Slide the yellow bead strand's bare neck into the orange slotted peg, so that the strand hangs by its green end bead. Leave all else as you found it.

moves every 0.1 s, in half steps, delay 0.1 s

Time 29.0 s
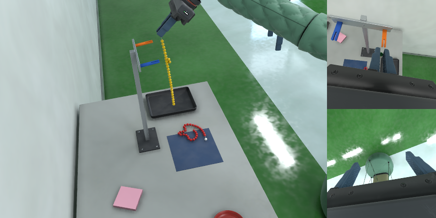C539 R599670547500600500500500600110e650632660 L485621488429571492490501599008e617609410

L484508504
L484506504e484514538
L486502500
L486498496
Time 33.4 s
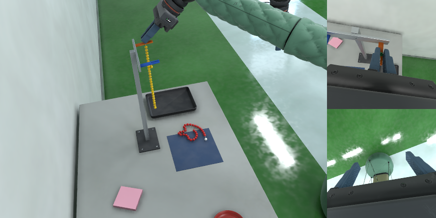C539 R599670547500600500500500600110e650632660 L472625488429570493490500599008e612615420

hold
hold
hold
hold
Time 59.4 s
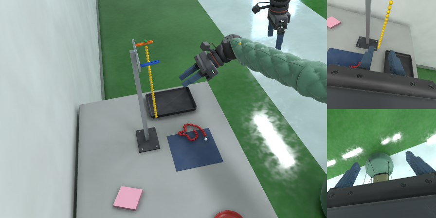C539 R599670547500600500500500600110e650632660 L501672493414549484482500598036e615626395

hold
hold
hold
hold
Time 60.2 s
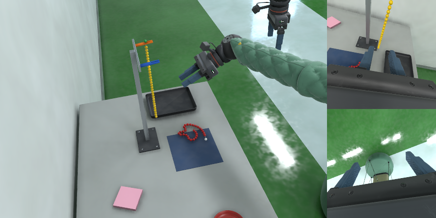C539 R599670547500600500500500600110e650632660 L501672493414549484482500598036e615626395

hold
hold
hold
hold
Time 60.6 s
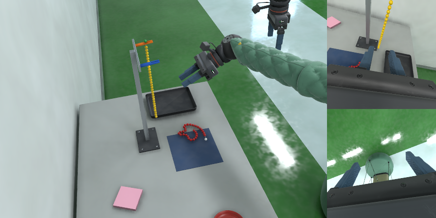C539 R599670547500600500500500600110e650632660 L501672493414549484482500598036e615626395

hold
hold
hold
hold
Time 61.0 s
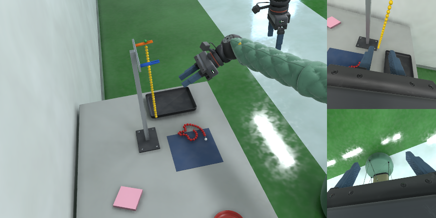C539 R599670547500600500500500600110e650632660 L501672493414549484482500598036e615626395

hold
hold
hold
hold
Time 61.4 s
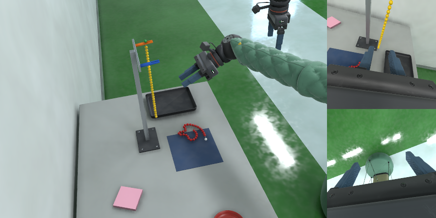C539 R599670547500600500500500600110e650632660 L501672493414549484482500598036e615626395

hold
hold
hold
hold
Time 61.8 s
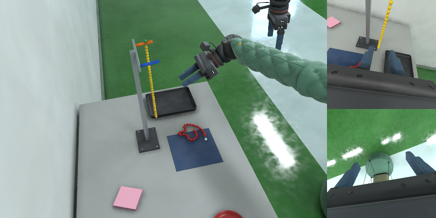C539 R599670547500600500500500600110e650632660 L501672493414549484482500598036e615626395

hold
hold
hold
hold
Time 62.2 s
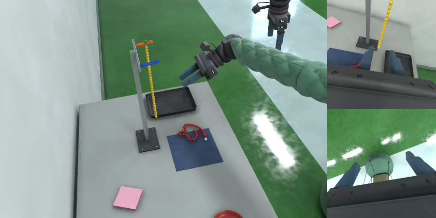C539 R599670547500600500500500600110e650632660 L501672493414549484482500598036e615626395

hold
hold
hold
hold
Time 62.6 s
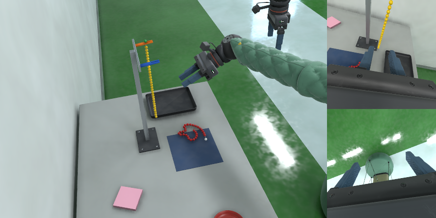C539 R599670547500600500500500600110e650632660 L501672493414549484482500598036e615626395

hold
hold
hold
hold
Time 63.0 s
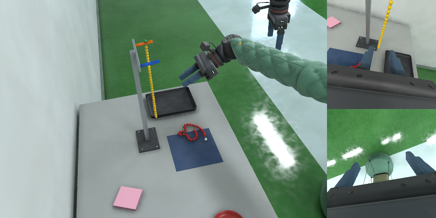C539 R599670547500600500500500600110e650632660 L501672493414549484482500598036e615626395

hold
hold
hold
hold
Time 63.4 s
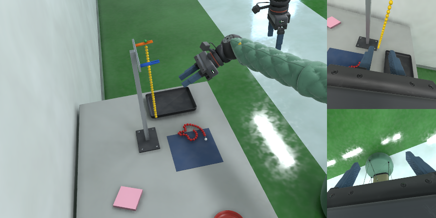C539 R599670547500600500500500600110e650632660 L501672493414549484482500598036e615626395

hold
hold
hold
hold
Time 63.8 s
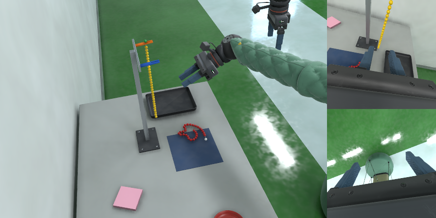C539 R599670547500600500500500600110e650632660 L501672493414549484482500598036e615626395

hold
hold
hold
hold
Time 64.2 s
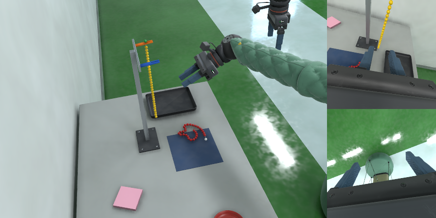C539 R599670547500600500500500600110e650632660 L501672493414549484482500598036e615626395

hold
hold
hold
hold
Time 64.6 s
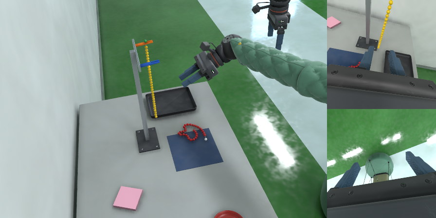C539 R599670547500600500500500600110e650632660 L501672493414549484482500598036e615626395

hold
hold
hold
hold
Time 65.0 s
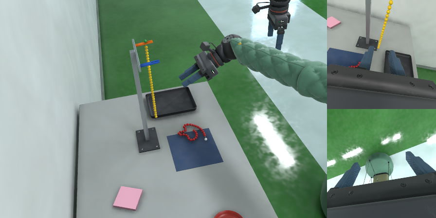C539 R599670547500600500500500600110e650632660 L501672493414549484482500598036e615626395

done
